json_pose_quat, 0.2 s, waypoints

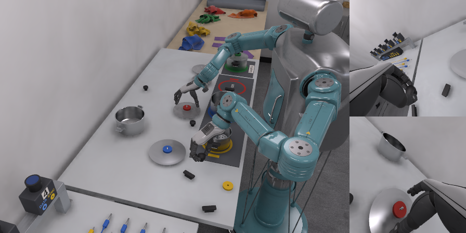R 490 -228 899, 0 0 -100, 97 -26 0, 96, tips 16 -12 123, 21 101 126, 4 106 126. L 441 296 1037, 0 0 -100, -87 -50 0, 22, tips 15 -28 124, 21 -64 126, 4 -65 126. Base. Camera 511 1084 1796, 3 -80 -60, -100 -3 0
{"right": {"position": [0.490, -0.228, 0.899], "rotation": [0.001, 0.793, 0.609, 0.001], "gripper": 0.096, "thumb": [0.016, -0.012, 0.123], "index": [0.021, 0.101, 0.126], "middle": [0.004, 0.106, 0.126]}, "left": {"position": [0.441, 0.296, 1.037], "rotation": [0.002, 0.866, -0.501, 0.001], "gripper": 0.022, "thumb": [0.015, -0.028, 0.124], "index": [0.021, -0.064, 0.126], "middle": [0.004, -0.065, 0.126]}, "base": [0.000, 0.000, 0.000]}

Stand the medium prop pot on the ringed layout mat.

{"right": {"position": [0.495, -0.225, 0.906], "rotation": [0.001, 0.789, 0.614, 0.001], "gripper": 0.084, "thumb": [0.016, 0.001, 0.125], "index": [0.021, 0.095, 0.126], "middle": [0.004, 0.098, 0.126]}, "left": {"position": [0.441, 0.296, 1.036], "gripper": 0.006, "thumb": [0.016, -0.041, 0.121], "index": [0.021, -0.054, 0.123], "middle": [0.004, -0.061, 0.125]}}
